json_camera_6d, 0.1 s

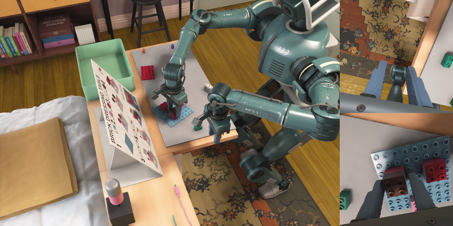R 18 -10 1312, 3 66 75, -66 -55 52, 40. L 159 83 1134, 2 66 75, -33 -70 63, 31. Base. Camera 1028, -3 -66 -75
{"right": {"position": [0.018, -0.010, 1.312], "rotation": [-0.753, 0.510, -0.416, -0.657, -0.550, 0.515], "gripper": 0.040}, "left": {"position": [0.159, 0.083, 1.134], "rotation": [-0.943, 0.264, -0.203, -0.333, -0.701, 0.631], "gripper": 0.031}, "base": [0.000, 0.000, 0.000]}

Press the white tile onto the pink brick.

{"right": {"position": [0.019, -0.011, 1.310], "rotation": [-0.753, 0.510, -0.417, -0.658, -0.550, 0.515], "gripper": 0.040}, "left": {"position": [0.159, 0.083, 1.134], "rotation": [-0.943, 0.264, -0.204, -0.333, -0.701, 0.631], "gripper": 0.031}, "base": [0.000, 0.000, 0.000]}
